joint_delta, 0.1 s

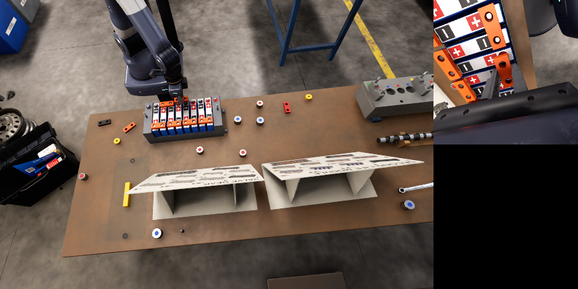R joints -37 20 119 0 41 128, 298 177 987, 0 0 -100, -100 2 0, 23. Torso joints 578. Base. Camera 925 319 1756, -44 -1 -90, 11 99 -7

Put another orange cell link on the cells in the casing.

R500501501500498500477 B500500500
